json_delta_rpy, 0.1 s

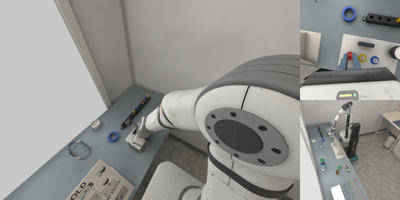R 163 394 147, -8 32 -94, 96 26 1, 15. Base. Head 33 46. Camera -9 193 755, 59 37 -72, 54 -84 0

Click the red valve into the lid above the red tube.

{"arm": {"grip": 0.27}}
